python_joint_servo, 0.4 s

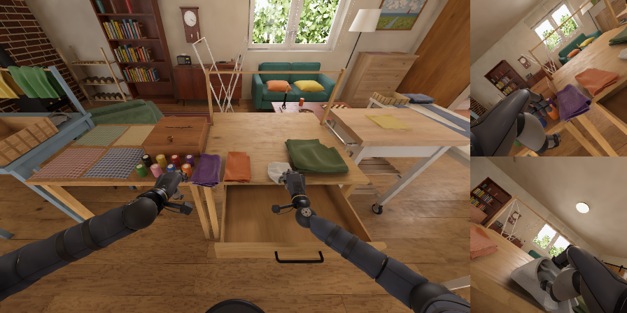R joints 19 42 -48 96 -59 -40 105, 627 -237 872, 79 0 -61, 61 0 79, 6, tips 15 36 124, 21 56 126, 3 56 126, -13 49 122, -27 49 109. L joints 29 58 -52 134 2 -67 68, 502 198 956, 42 -4 -91, -90 6 -43, 42, tips 15 -18 124, 21 -75 126, 4 -75 125, -13 -76 122, -28 -78 109. Torso joints 718. Base. Head 0 41. Camera 134 0 1437, 75 0 -66, 0 -100 0
right.servo_j([0.333, 0.725, -0.846, 1.671, -1.032, -0.706, 1.836])
right.gripper.move(0.006)
right.move_thumb(0.015, 0.036, 0.124)
right.move_index(0.021, 0.056, 0.126)
right.move_middle(0.003, 0.056, 0.126)
right.move_ring(-0.013, 0.049, 0.122)
right.move_little(-0.027, 0.049, 0.109)
left.servo_j([0.513, 1.006, -0.903, 2.339, 0.041, -1.174, 1.192])
left.gripper.move(0.042)
left.move_thumb(0.015, -0.018, 0.124)
left.move_index(0.021, -0.075, 0.126)
left.move_middle(0.004, -0.075, 0.125)
left.move_ring(-0.013, -0.076, 0.122)
left.move_little(-0.028, -0.078, 0.109)
torso.move(0.718)
base.move(0.000, 0.000, 0.000)
head.move(0.000, 0.722)

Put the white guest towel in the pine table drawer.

right.servo_j([0.334, 0.815, -0.841, 1.853, -0.824, -0.774, 1.668])
right.gripper.move(0.000)
right.move_thumb(0.020, 0.072, 0.106)
right.move_index(0.019, 0.033, 0.115)
right.move_middle(0.004, 0.043, 0.120)
right.move_ring(-0.011, 0.043, 0.120)
left.move_index(0.021, -0.076, 0.125)
